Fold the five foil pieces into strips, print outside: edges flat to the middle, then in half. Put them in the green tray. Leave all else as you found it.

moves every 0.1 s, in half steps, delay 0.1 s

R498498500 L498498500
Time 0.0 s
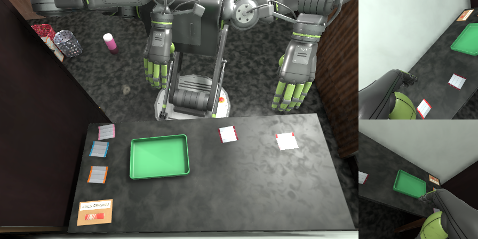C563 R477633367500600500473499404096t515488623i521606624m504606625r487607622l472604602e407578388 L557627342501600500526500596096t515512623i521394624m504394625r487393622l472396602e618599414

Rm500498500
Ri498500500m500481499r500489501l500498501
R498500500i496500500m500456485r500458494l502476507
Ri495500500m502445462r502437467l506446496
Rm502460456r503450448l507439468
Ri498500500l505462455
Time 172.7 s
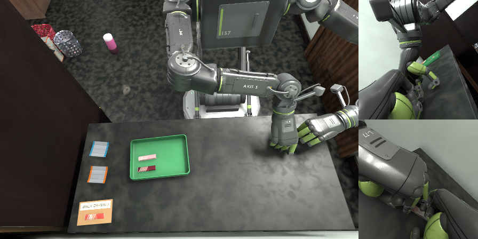C563 R571679321500600506514506401022t517521606i517572607m506544574r490540566l479539560e491618354 L581675324443580482577560524000t521456580i518454624m506457574r490460567l478461560e663652400

L502492488
Ri499506503 L502496486i500498501
L500498486
L498500490
Ri499506504 L498502494
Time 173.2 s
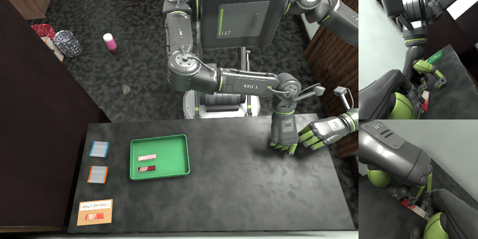C563 R571679321500600506514506401022t517521606i517573607m506544574r490540566l479539560e491618354 L582674320443580482576560524000t521456580i518453624m506457574r490460567l478461560e662652398

R498506504 L498502498i499499500
R498502502 L498502500
R498500502 L498504500
R498498500 Li499498501
R498496496i499505502 L498504500i499497501
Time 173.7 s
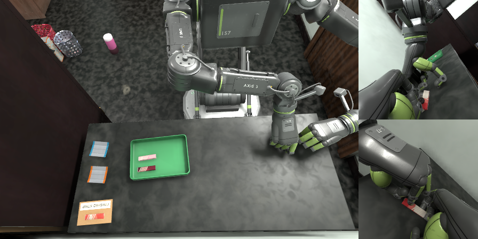C563 R571678322500600506514506401023t517521606i516574609m506544574r490540566l479539560e491618354 L582674320443580482576560524000t521456580i517454624m506457574r490460567l478461560e661652398

R498496494i499504501 L496504500
R500496492i500501499 L496504500
R500492490i500499499 L496502500
R500490490i501497498 L498502500i500501500
R500486492i501496498 L498502500
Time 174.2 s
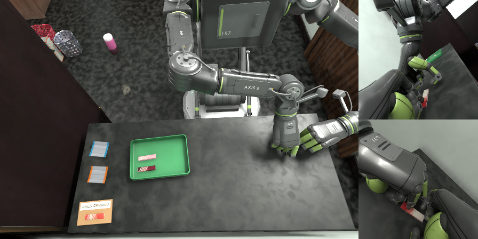C563 R571677319499600507514507401025t517521606i516577610m506544574r490540566l479539560e492618354 L581676319443580482576560524000t521456580i517451625m506457574r490460567l478461560e661653397

R498486500 L500502500
R496488508502500500500
R496494512 L500500502
R498500512 L498500502
hold
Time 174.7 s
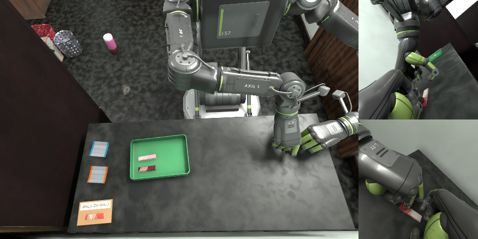C563 R571675320499600508514508401023t517521606i517573608m506544574r490540566l479539560e492617354 L582676319443580482576560524000t521456580i517452625m506457574r490460567l478461560e661653397

hold
Li500501500
R498498502
R496498504
R494502510500498500500
R492506514
R494512510500498500500e498498500
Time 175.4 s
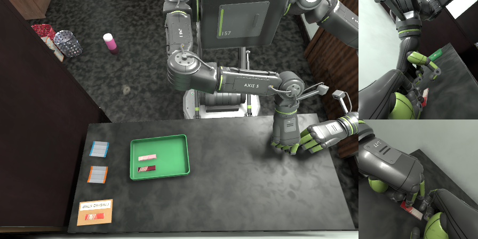C563 R571676321499600508514508401023t517521606i517573608m506544574r490540566l479539560e491617354 L582676319443580482576560524000t521456580i517451625m506457574r490460567l478461560e661653397

R496514504e502500500
R498508502e502502500 L500492502
Re500502500 L500486502
L500488508500498500500
L500496512500496500500
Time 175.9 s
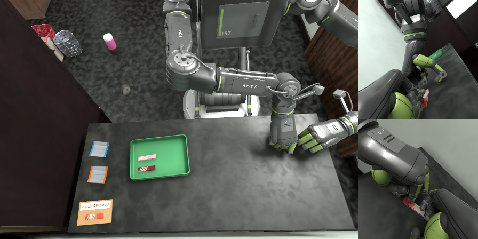C563 R570678322499600508515508402023t517521606i517573607m506544574r490540566l479539560e490617354 L582675319443580482577560524000t521456580i517452624m506457574r490460567l478461560e661653397

L500506510
L500512504
R498494502 L500516502
R500486500498500500500t500503500i500497500 L502520504e500502502
R506486492490500498500 L504528504i500501500
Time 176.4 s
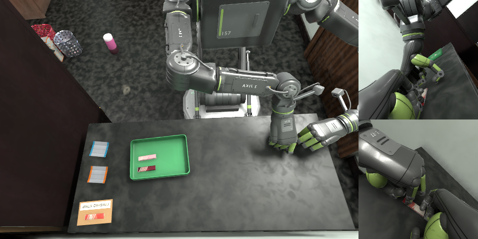C563 R570678322499600508515508402023t517521606i517573608m506544574r490540566l479539560e490616354 L582677321443580481576560525000t521456580i517451625m506457574r490460567l478461560e662653400

R510492482484500498500i500495500 L502536504
R508500476488500498500t501503500 L502542504
R504504474i501496500 L502548504
R502506482t500503500 L498550502i501507498
R500508492t500503500i500497500 L496552500i502512497
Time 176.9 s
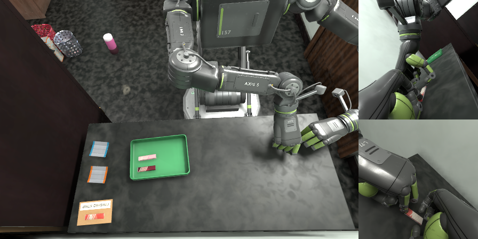C563 R572676318500600499515499401016t517525606i517568608m506544574r490540566l479539560e492617354 L584678322442578479575562525000t521456580i516443627m506457574r490460567l478461560e663654401

R500508496i499500500 Li502514496
R498506496t500500499i500498499m500500499r500500499l500500499 Li503516495
R498504494t500501500i500499500m500500501r500500501l500499500 Li503520494
Ri500498500m500499500r500500499 Li504522493
Rt501503499i501496499m500500497r500500497l501500498 Li504523493
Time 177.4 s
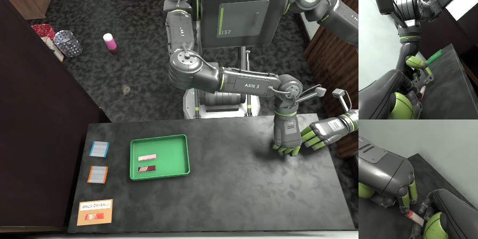C563 R572678317500600499515499401012t517528606i518565607m506544574r490540566l478539559e492618354 L585678322441578479574563524000t521456580i515440628m506457574r490460567l478461560e662654401

Rt501500500i500501500m499500500r500501500l501500500 Li504524492
Rm500500501r500500501 Li503525491
Rt500499501m500500502r500500502
R500502496i500500501 Li503524491
R500504492 Li504526490
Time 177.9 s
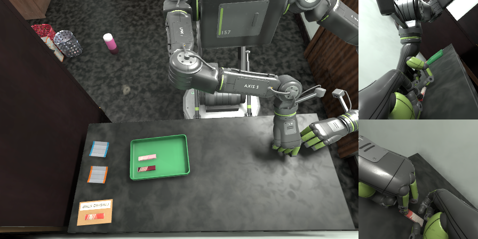C563 R572678317500600499515499401011t518529606i518565607m506543574r490540566l479539559e492618354 L584678321441578479574563524000t521456580i517443627m506457574r490460567l478461560e662654401

R500504492 Li505527489
hold
Li505527489
Li506528488
L496550500i506529487
R500504496 L490540498i505527488
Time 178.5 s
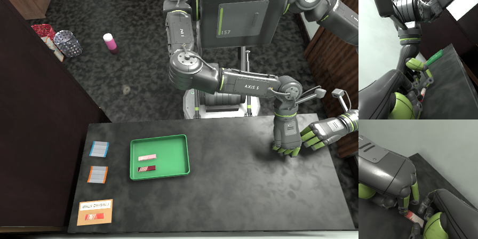C563 R572678317500600499515499401011t518529606i518565608m506543574r490540566l479539560e493618354 L584678321441578479574563524000t521456580i516445626m506457574r490460567l478461560e662654401

R500508496 L486526496i506528488
R500512496 L482516496i506528487
R498510498 L482508496i506527486
R498508500 L490510500i505523487
Ri499502501 L496512502i504518490
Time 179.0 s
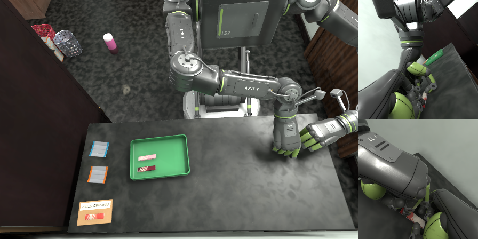C563 R572679316501600499515499401010t518529606i518564607m506543574r490540566l479539560e493619354 L581676320442579480575561525000t521457580i518459622m506457574r490460567l478461560e662653398

Rt500505500i500496501
Li503513492
Li503512493
Rt500498500i501496500 Li502510494
Ri501496500 Li502509495
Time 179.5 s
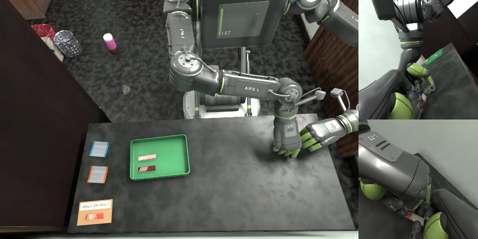C563 R572679316501600499515499401005t518533606i518561607m506543574r490540566l479539560e493619354 L581676320443580481576560525000t521458581i519463620m506457574r490460567l478461560e662653398

Ri500496500 Li502508495
Ri500496501 Li502507496
Rt500501500i500499500 Li501506497
Rt500504499i500497499m500500497r500500497l500500498
Rl501500497 Li501503498
Rt500504499m500500497r500500497 Li500501499
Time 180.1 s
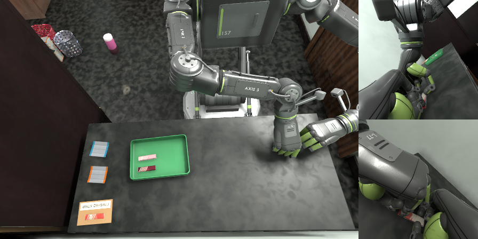C563 R573679316501600499515499401004t517532606i518559607m506543572r490540564l479539558e493619354 L581676320443580481576560525000t521458581i519461621m506457574r490460567l478461560e662653398

Ri501496499m500500497r500500497l501500497 Li500501500
Rm500500497r500500497
Rm500500497r500500497l500500498 Li500499501
Rm500500497r500500497l500500498
Li499498501
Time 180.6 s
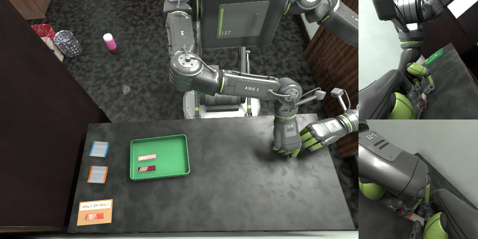C563 R572679316501600499515499401004t518533606i519559607m506544568r490540560l479539555e493619354 L581676320443580481576560525000t521457580i519460622m506457574r490460567l478461560e662653398

Rm500500497r500501498l500501498 Li499496501
L492510500i499496502
Rt500501499i500496499m500501499r499502499l500501500 L492500500i499496502
R498506502i500497499m500501501r499502500l500501500 L496488500i499496502
R498502502m500500502r500501501l500501501 L510478500i499497501
R498494502m500500502r500500502 L530472502i499498501
